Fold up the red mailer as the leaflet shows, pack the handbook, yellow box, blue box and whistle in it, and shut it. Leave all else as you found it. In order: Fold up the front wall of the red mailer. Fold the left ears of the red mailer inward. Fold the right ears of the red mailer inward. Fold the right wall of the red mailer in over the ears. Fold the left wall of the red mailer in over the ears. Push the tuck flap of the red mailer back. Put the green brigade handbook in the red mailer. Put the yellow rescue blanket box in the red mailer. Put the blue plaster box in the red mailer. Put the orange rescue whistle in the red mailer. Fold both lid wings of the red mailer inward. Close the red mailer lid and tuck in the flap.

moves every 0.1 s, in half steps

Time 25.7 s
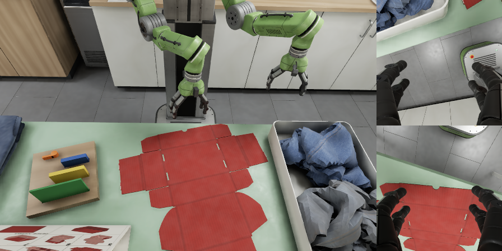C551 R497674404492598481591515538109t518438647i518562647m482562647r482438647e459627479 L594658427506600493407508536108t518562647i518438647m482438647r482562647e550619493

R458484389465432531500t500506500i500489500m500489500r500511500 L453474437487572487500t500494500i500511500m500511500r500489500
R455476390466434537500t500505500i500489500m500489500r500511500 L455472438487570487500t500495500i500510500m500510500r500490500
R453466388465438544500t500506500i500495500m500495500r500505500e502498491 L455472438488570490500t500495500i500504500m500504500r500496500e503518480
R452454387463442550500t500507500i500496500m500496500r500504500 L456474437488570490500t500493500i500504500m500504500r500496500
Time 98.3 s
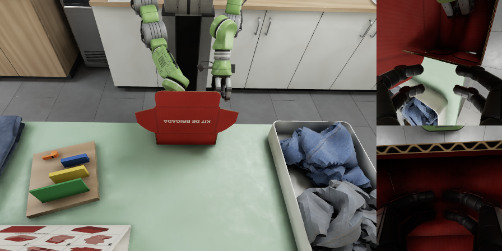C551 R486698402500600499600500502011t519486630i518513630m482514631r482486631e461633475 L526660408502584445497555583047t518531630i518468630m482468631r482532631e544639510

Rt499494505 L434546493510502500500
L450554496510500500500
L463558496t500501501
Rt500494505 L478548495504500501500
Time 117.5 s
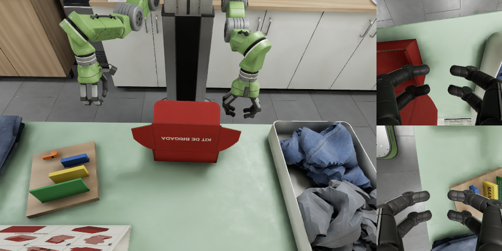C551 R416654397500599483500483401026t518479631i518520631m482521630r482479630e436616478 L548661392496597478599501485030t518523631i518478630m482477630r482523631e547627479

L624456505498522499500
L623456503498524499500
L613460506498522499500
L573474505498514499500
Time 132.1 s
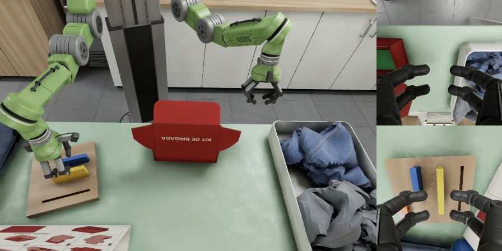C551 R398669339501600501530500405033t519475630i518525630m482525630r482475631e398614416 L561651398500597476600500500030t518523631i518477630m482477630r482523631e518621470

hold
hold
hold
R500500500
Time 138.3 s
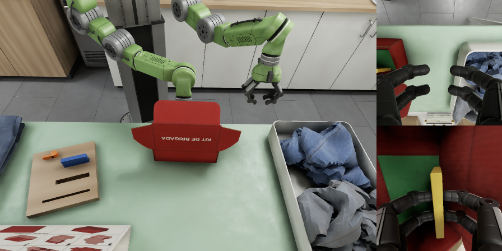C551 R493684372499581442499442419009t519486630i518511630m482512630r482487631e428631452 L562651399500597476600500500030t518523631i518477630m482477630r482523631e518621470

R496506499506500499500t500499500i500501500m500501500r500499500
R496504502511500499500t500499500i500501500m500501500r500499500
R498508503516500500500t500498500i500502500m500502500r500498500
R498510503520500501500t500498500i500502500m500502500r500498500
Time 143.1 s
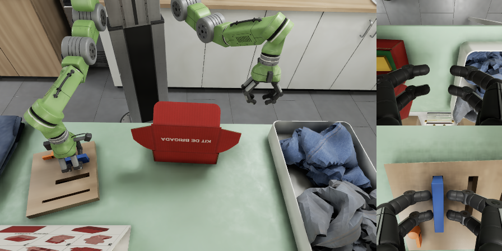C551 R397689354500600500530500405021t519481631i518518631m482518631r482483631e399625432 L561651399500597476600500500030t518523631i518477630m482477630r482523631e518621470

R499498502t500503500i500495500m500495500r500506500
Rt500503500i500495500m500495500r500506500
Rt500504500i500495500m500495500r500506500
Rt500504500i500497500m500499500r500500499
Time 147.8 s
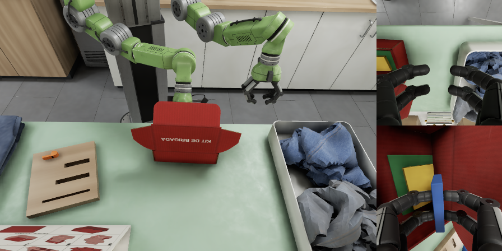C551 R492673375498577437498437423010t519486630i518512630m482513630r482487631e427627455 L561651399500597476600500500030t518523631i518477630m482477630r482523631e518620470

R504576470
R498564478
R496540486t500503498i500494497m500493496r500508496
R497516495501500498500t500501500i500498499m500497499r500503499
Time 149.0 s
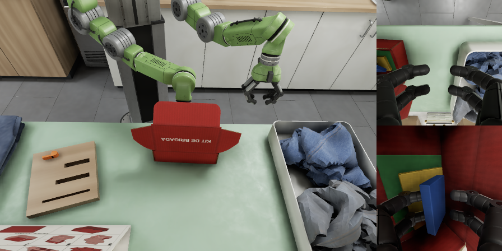C551 R493687371499582443497443418034t519474631i518524631m482524631r482475631e430629450 L562651399500597476600500500030t518523631i518477630m482477630r482523631e518620470

R498506503508500499500
R497500510506500499500t500494503i500501500m500500499r500499500
R498494519t500498502i500496498m500495498r500504498
R498486522t500502501i500491497m500492497r500508497
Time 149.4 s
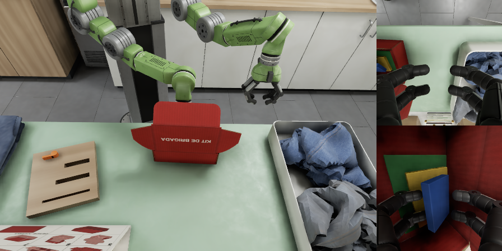C551 R493687373499585447497447415041t519469633i518526630m482525629r482474630e430629450 L562651399500597476600500500030t518523631i518477630m482477630r482523631e518620471

R498480519t499500499i500501501m500502501r500499501
R498484512t500500498i500502501m500503501r500498501
Rt500501499i500506502m500505502r500495502
Rt500502499
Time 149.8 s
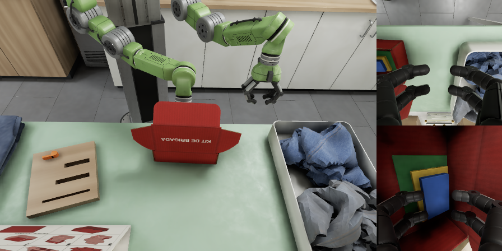C551 R493685375499585447497447415041t519470631i518527630m482527630r482473630e429628451 L561651399500597476600500500030t518523631i518477630m482477630r482523631e518620470

hold
R497496500m500501500r500499500
R497474500
R496448502
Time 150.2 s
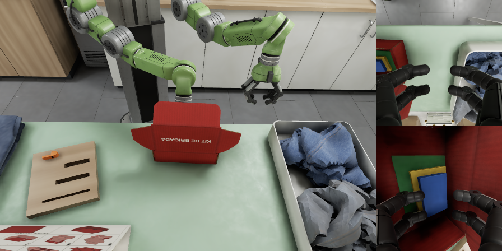C551 R493681375499585447497447415041t518471630i518529631m482528631r482472631e429628451 L562651399500597476600500500030t518523631i518477630m482477630r482523631e518620470

R492426507
R480424512503500500500t500504500i500497500m500497500r500503500
R438448514516500500500t500506500i500495500m500495500r500505500
R393478515530500501500i500495500m500495500r500505500
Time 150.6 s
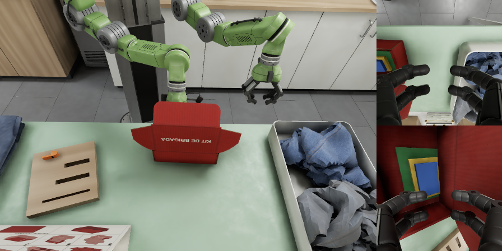C551 R487669377499587450497450413036t518475630i518526631m482526631r482474631e425624453 L562651399500597476600500500030t518523631i518477630m482477630r482523631e518620470

R369496513537500502500i500496500m500496500r500504500e438508507 Le501498498
R365498512538500500500t500501500i500497500
R365498512537500502500t500498500i500497499m500497499r500503499
R367498509537500502500t500501499i500494498m500494498r500506498
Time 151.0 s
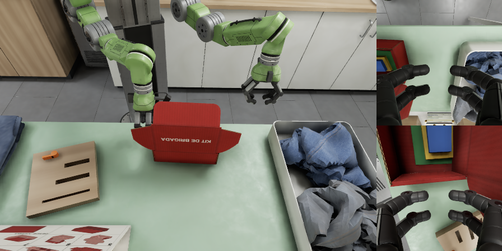C551 R457669381500597477498477403029t518476630i518522630m482521630r482478630e412624455 L561651399500597476600500500030t518523631i518477630m482477630r482523631e518620471

R371500492532496502500t500499500i500499500m500499500r500501500
R378500467526492503500t500502501i500501501m500502501r500498501
R388502438519490502500t500501501i500503501m500503501r500497501
R396500419510488503500t500501500
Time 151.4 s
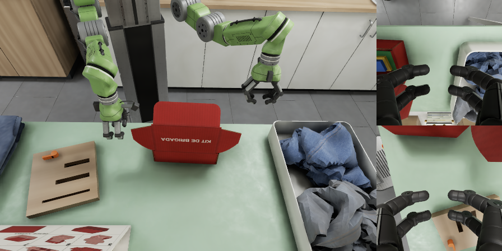C551 R433669373501600494504494400028t518478631i518521631m482522630r482478631e407620450 L561651399500597476600500500030t518523631i518477630m482477630r482523631e518620471

R397500415504486501500
R393500422503486502500
R386500444503484502500
R377498465502484501500
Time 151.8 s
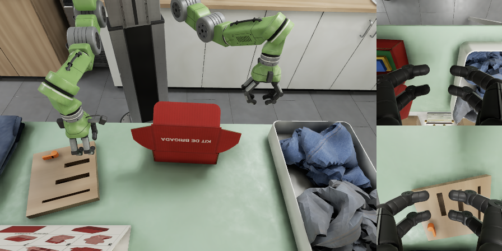C551 R410669358501600497515497401028t518478631i518522631m482522630r482478631e404619437 L561651399500597476600500500030t518523631i518477630m482477630r482523631e518620471

R371498489502484501500
R369502503503484502500
R370510506503484502500
R372520503503486502500
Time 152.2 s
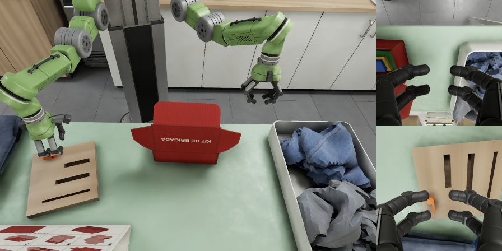C551 R383670358501600500526500404028t518478631i518522631m482522630r482478631e395619434 L561651399500597476600500500030t518523631i518477630m482477630r482523631e518620471

R378540495
R392552491502496501500
R433538495
hold
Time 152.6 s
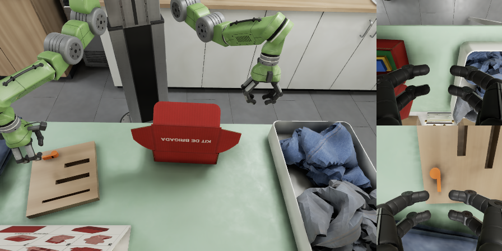C551 R365679357501600502529501404028t518478631i518522631m482522630r482478631e387622430 L561651398500597476600500500030t518523631i518477630m482477630r482523631e518620471

R499500502
hold
R503504502e502494501
R502536501498502503500
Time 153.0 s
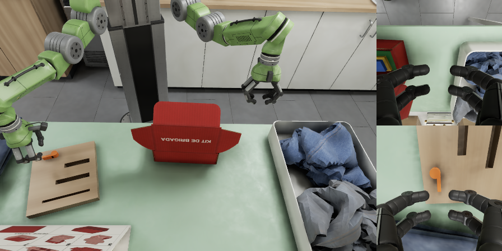C551 R365679357500600501529501404028t518478631i518522631m482522630r482478631e387622430 L561651399500597476600500500030t518523631i518477630m482477630r482523631e518620471

R500568503496504502500t500503500i500497500m500497500r500503500
R502570504t500506500i500495500m500495500r500505500
R500546503i500495500r500505500
R500520500i500495500m500495500r500505500
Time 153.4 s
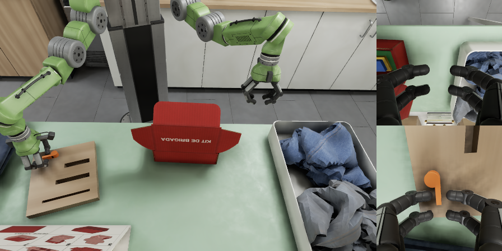C551 R365692357500600500528500404018t518483631i518518631m482518630r482482631e387627431 L561651399500597476600500500030t518523631i518477630m482477630r482523631e518620471

R500506503t500502500i500495500m500495500r500505500
Rt500502500i500495500m500495500r500505500
Rt500503500i500495500m500495500r500505500
Rt500504500i500495500m500495500r500505500
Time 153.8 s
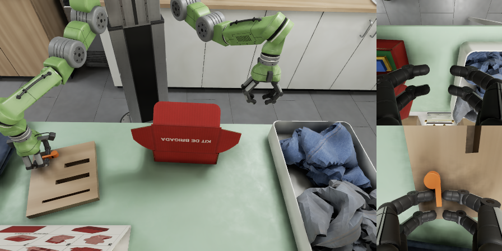C551 R365692357499600499528499404010t518486631i518512631m482512630r482488631e388627432 L561651399500597476600500500030t518523631i518477630m482477630r482523631e518620471

Rt500504500i500495500m500495500r500505500
Rt500504500i500495500m500495500r500505500
Rt500499500i500500499m500495500r500505500
Rt500501499i500498498m500499499r500501499
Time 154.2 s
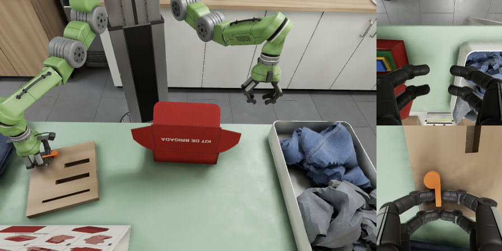C551 R365692357499600499528499404006t518488631i518510631m482507631r482493631e388627432 L561651399500597476600500500030t518523631i518477630m482477630r482523631e518620471

Rt500503497i500494496m500496497r500504497
Rt500506496i500491495m500493495r500507495
Ri500490495m500492495r500508495
Rt500506497
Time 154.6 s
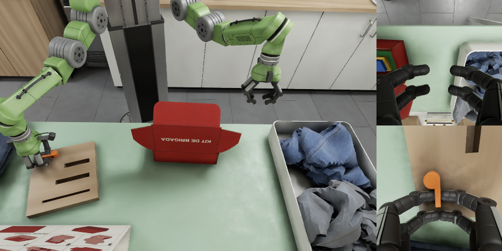C551 R365692357499600499528500404003t518489630i518508630m482506629r482494629e388627432 L561651399500597476600500500030t518523631i518477630m482477630r482523631e518620471

R502496504
hold
Rt500506497
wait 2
R500488500
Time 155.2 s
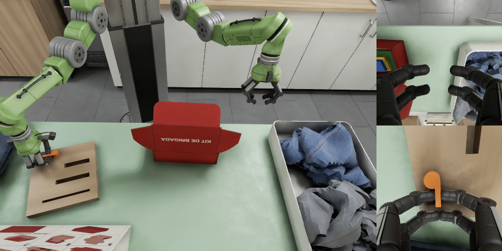C551 R366692357499600499528500404003t518489630i518508630m482506629r482494629e388627432 L561651399500597476600500500030t518523631i518477630m482477630r482523631e518620471

R502468501
R505424504
R518390507500502500500
R561404510497508500500
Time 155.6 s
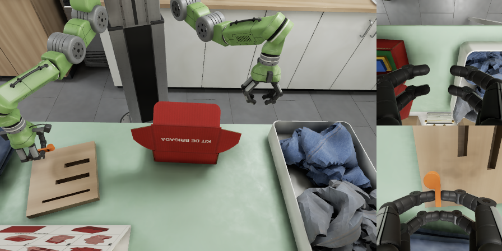C551 R367678357499600499527499404003t518489630i518508630m482506629r482494629e388622432 L561651399500597476600500500030t518523631i518477630m482477630r482523631e518620471

R607442514496514499500
R633476507496516499500
R641492493496516499500
R642502488497516498500
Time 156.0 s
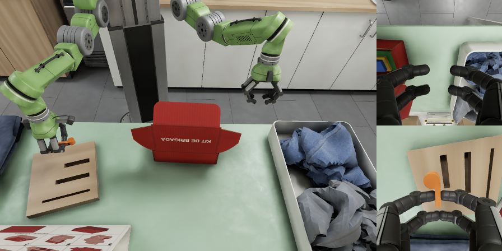C551 R392671358498600495517495402003t518489630i518508630m482506629r482494629e397619437 L561651399500597476600500500030t518523631i518477630m482477630r482523631e518620471

R639502496495516496500
R633500522494514498500
R628500551494514498500
R618500577495514496500
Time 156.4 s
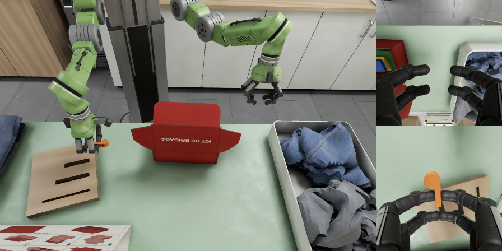C551 R417671359498600492507492401003t518489630i518508630m482506629r482494629e405618441 L561651398500597476600500500030t518523631i518477630m482477630r482523631e518620471

R611500592495512496500
R608502592494510498500
R613502583494508498500
R623504555493504499500
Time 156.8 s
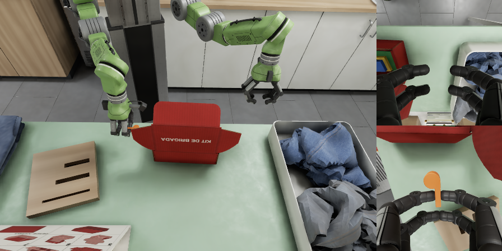C551 R444671378498599487498487401003t518489630i518508630m482506629r482494629e408620454 L561651399500597476600500500030t518523631i518477630m482477630r482523631e518620471

R632504527491502498500
R639504509491500498500
R641502506490500497500
R641500506488500498500
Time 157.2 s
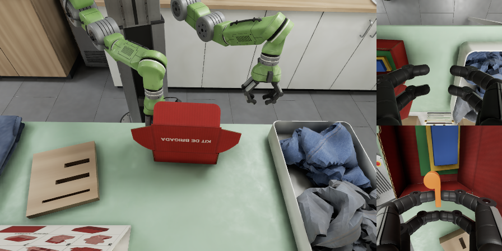C551 R472672381498598480497480402003t518489630i518508630m482506629r482494629e420619449 L561651399500597476600500500030t518523631i518477630m482477630r482523631e518620471

R631500505488500498500
R583498505
R529498502
hold
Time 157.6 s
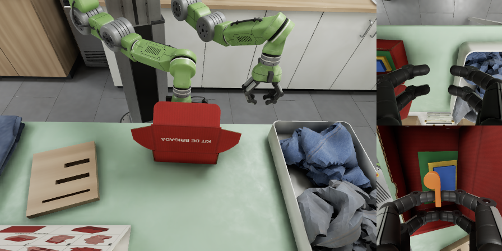C551 R491672382497597475497475403003t518489630i518508630m482506629r482494629e431617445 L562651399500597476600500500030t518523631i518477630m482477630r482523631e518620471

hold
hold
hold
R500500500
